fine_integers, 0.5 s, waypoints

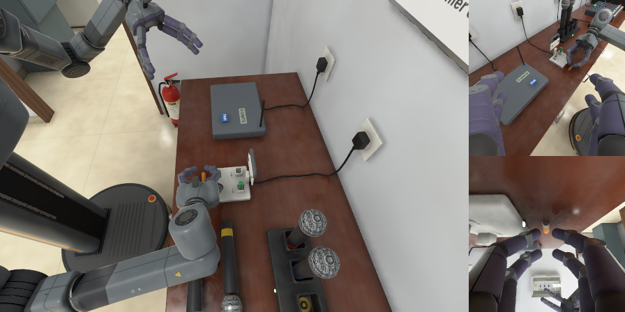R 580 -50 906, -1 80 -60, -100 -1 0, 19, tips 22 -19 176, 22 19 176, -22 19 176, -22 -19 176. L 528 249 1125, 51 -61 -61, -77 -63 -2, 151, tips 22 88 176, 22 -88 176, -22 -88 176, -22 88 176. Camera 661 -380 1517, 4 54 -84, 100 -9 -1
58000,-5050,90579,-16757,16577,8352,1868,2211,-1928,17622,2211,1860,17555,-2211,1923,17588,-2211,-1891,17590,52754,24873,112502,22806,-10964,11457,15130,2211,8762,17588,2211,-8770,17584,-2211,-8770,17584,-2211,8770,17584

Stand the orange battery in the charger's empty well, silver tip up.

58032,-4927,89064,-16759,16578,8336,1900,2211,-1926,17627,2211,1896,17567,-2211,1940,17566,-2211,-1932,17569,52766,24884,112495,22806,-10965,11459,15130,2211,8762,17588,2211,-8771,17583,-2211,-8771,17583,-2211,8770,17584
